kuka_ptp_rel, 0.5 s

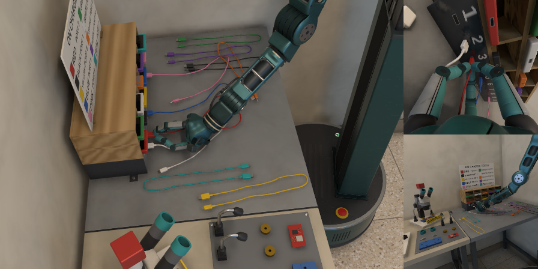R joints -43 18 43 -30 -7 96, 546 298 41, 98 4 -21, 17 -73 66, 2, tips 0 -9 153, 8 5 153, -8 5 153. Torso joints 735. Base. Camera 245 1081 1058, 13 -61 -78, -99 -14 -6

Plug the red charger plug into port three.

PTP_REL {A1 0.49, A2 0.74, A3 -1.05, A4 1.93, A5 0.46, A6 -2.17}
GRIP(0.0)
SET_thumb({thumb_x 0.0, thumb_y 2.6, thumb_z -0.2})
SET_index({index_x -1.1, index_y -0.1, index_z 0.0})
SET_middle({middle_x 1.2, middle_y -0.6, middle_z 0.0})
